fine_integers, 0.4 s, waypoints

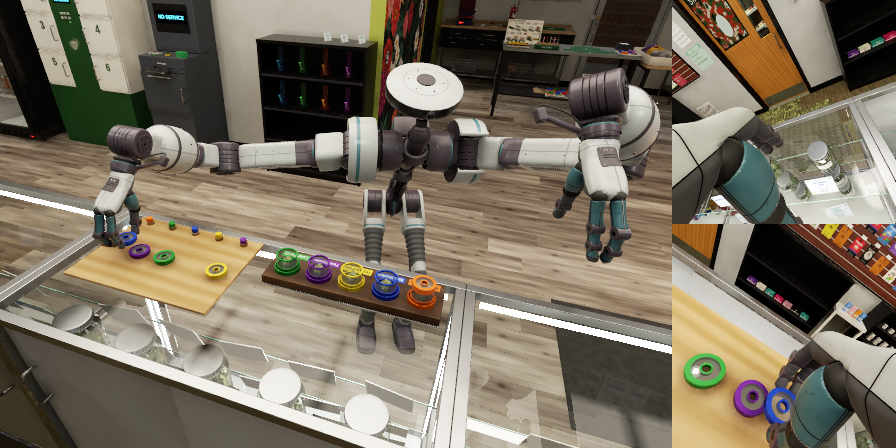R 566 -849 57, 2 -1 -100, 94 -33 2, 45, tips 21 22 153, 34 88 154, 9 88 154. L 832 172 264, 0 0 -100, -100 0 0, 119, tips 21 14 152, 30 -130 154, 6 -130 154. Base. Camera 1462 -301 678, -84 2 -54, 1 100 2
56619,-84921,5703,25493,18020,146,4534,2105,2226,15290,3439,8765,15434,909,8835,15425,83155,17249,26438,22214,-22212,-7,11900,2150,1361,15192,2991,-12959,15360,582,-13011,15448,0,0,0

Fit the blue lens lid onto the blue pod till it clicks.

60531,-70124,7536,25511,18050,144,3038,2332,4865,14702,3262,7485,15136,869,7529,15023,83174,17249,26445,22213,-22213,-3,11900,2150,1361,15192,2991,-12959,15360,582,-13011,15448,0,1,0
